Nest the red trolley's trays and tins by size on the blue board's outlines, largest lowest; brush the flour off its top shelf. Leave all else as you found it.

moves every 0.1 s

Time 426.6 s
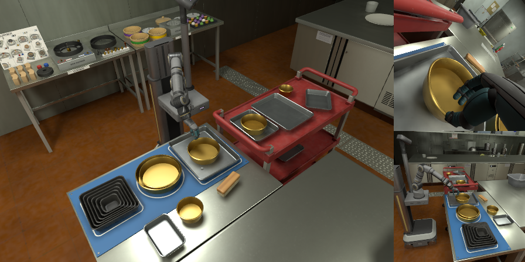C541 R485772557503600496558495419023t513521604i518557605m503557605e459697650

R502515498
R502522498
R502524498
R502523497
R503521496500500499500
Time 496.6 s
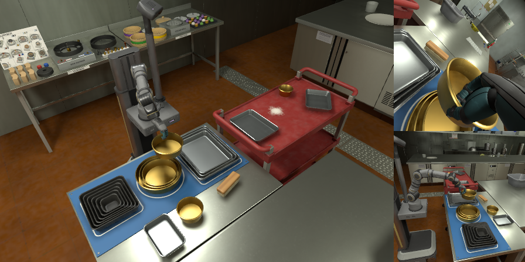C541 R446741521501600498558498419000t514528605i517538599m504537595e408696617

B498482500
hold
hold
hold
hold
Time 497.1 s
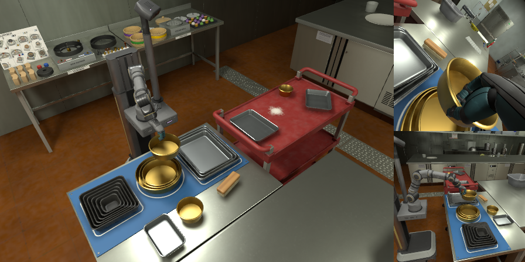C541 R444741519501600498558498419000t514528605i517538599m504537595e404696615

hold
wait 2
R497507497
R492516493501500500500
R486529488502500500500
R481540484503500500500
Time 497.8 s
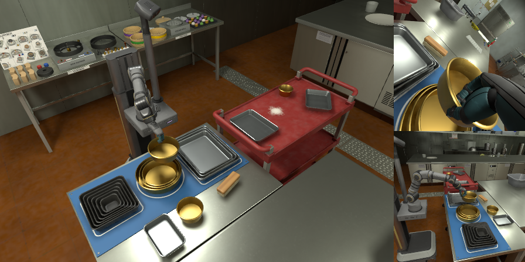C541 R441746517501600499558499419000t514528605i517538599m504537595e404697614

R478548481504500500500
R477550480504500499500
R479545482
R483536486502500499500
R489523491
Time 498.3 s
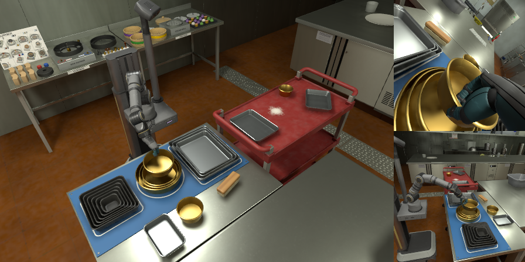C541 R434762511502600504558502419000t514528605i517538599m504537595e402701606

R494512495501500500500
hold
hold
hold
hold
hold
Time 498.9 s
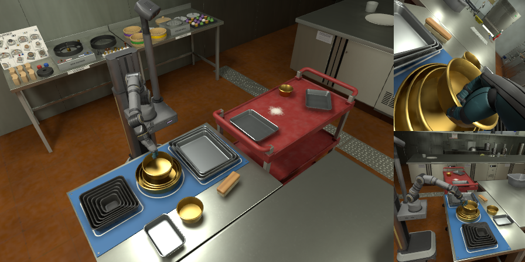C541 R433765511502600505558503419000t514528605i517538599m504537595e402702604

hold
hold
R500498500
hold
hold
R500499500
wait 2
R500508501499500500500
R500516501
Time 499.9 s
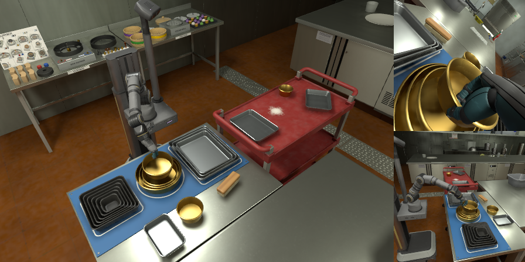C541 R433765511502600504558502419000t514528605i517538599m504537595e402702604

R500523501
R500526500
R500527500
R499528500
R500527500
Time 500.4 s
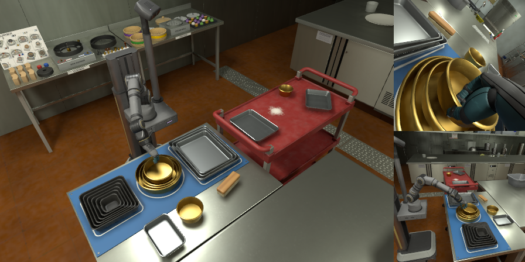C541 R433775511502600504558502419000t514528605i517538599m504537595e401703602

R500526500
R500523499
R500520499
R500514499
hold
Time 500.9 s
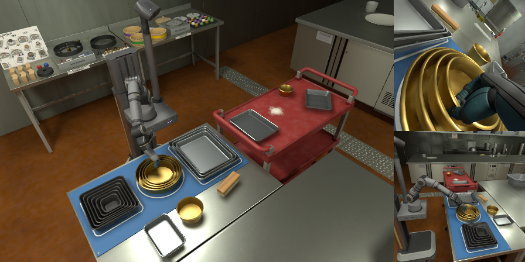C541 R433783511502600504558502419000t514528605i517538599m504537595e401705599

hold
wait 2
Rt500524490i500490493m501495496
Rt499508498i500496498m500498499
R500499500t500499500i500501500m500501500
R500497500t500499500
